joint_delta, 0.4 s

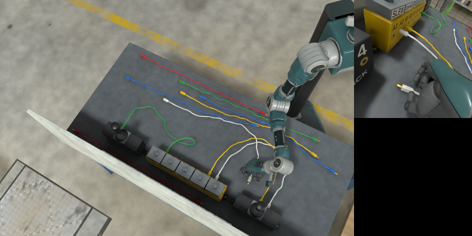R joints 2 16 18 95 -26 -103 113, 372 -481 15, 19 -19 -96, -67 -74 1, 13, tips 17 27 107, 17 67 108, 7 43 74, -10 40 66, -22 39 59. Torso joints 782. Base. Camera 704 -775 1760, -39 1 -92, 23 97 -9

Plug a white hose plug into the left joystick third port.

R497497493480502531501499t500500500i500501500m500500499r500500499l500500499
